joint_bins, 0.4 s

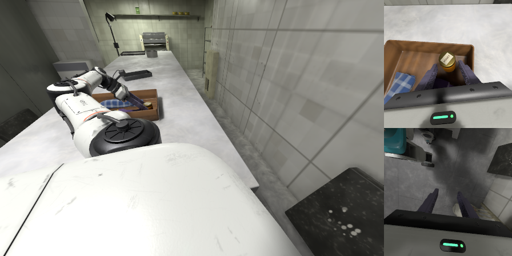R joints 112 70 -91 131 108 -100 -28, 320 -275 130, 0 0 -100, 100 0 0, 61. L joints 89 126 -96 39 135 -80 -83, 34 831 69, 63 11 -77, 17 -99 0, 68. Torso joints 401. Base. Head 72 38. Camera 97 82 443, 24 75 -62, 95 -31 0

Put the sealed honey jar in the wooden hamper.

128 128 128 128 128 128 128 121 101 122 150 111 125 105 127 136 128 128 128 128 128 128
